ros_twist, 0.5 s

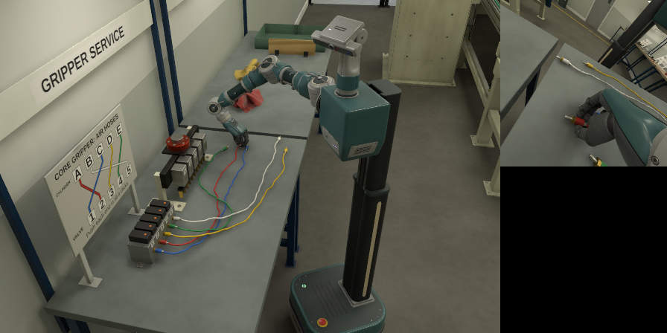R 299 -541 15, -6 -4 -100, -71 70 2, 13, tips 15 32 124, 24 60 125, 6 60 125, -10 40 66, -21 40 59. Base. Camera 726 1212 1164, -21 -79 -58, -96 28 -4

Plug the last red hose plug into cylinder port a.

twist: {linear: {x: 0.000, y: 0.001, z: 0.000}, angular: {x: 0.00, y: 0.00, z: 0.00}}
gripper: {position: 0.000}
thumb: {thumb_x: 0.002, thumb_y: 0.025, thumb_z: -0.007}
index: {index_x: -0.003, index_y: -0.011, index_z: -0.003}
middle: {middle_x: 0.000, middle_y: -0.010, middle_z: -0.003}
ring: {ring_x: 0.000, ring_y: 0.000, ring_z: -0.006}
little: {little_x: -0.001, little_y: 0.000, little_z: -0.004}
cmd_vel: {linear: {x: 0.000, y: 0.000}, angular: {z: 0.000}}
